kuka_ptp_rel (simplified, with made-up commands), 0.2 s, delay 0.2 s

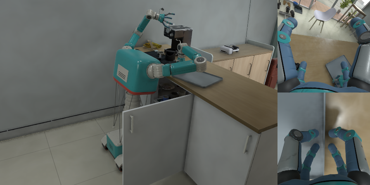R joints 99 59 -58 121 109 -100 28, 382 -160 874, 0 0 -100, 53 85 0, 30, tips 0 -22 123, 22 0 123, 0 22 123, -22 0 123. L joints 108 66 -27 107 -104 81 28, 488 164 1247, 84 -48 -24, 10 -31 95, 120, tips 0 67 123, 66 0 123, 0 -66 123, -67 0 123. Torso joints 229. Base. Camera -956 -1723 1618, 46 78 -43, 87 -50 3

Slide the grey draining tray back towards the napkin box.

R: PTP_REL {A1 -0.30, A2 -0.11, A3 -0.18, A4 0.27, A5 -0.38, A6 0.27, A7 0.17}
R: GRIP(30.5)
L: GRIP(119.9)
